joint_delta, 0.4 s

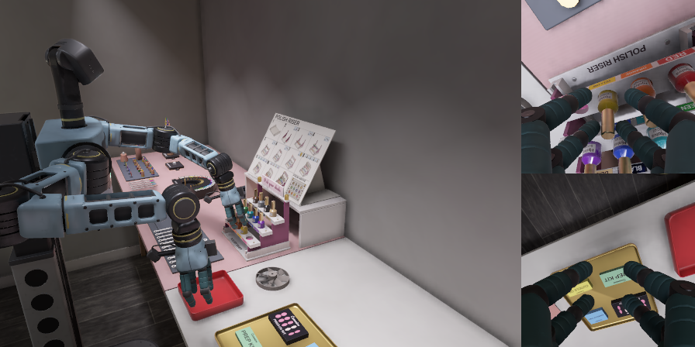R joints 82 126 -87 128 -91 78 112, 265 -505 940, 12 -4 -99, 34 94 0, 28, tips 19 -22 131, 19 22 131, -19 22 131, -19 -22 131. L joints 80 3 -93 73 -111 73 141, 520 -79 865, 24 -10 -96, 38 93 0, 29, tips 18 23 131, 19 -23 131, -19 -16 132, -19 16 132. Torso joints 679. Base. Camera 108 -1176 1458, 39 86 -33, 91 -42 -1

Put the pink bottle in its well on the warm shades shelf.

Rt500500500i500500500m500500501r500501500 L507502506505505508500497t500499500i500501500m500495499r500505499 B500500500
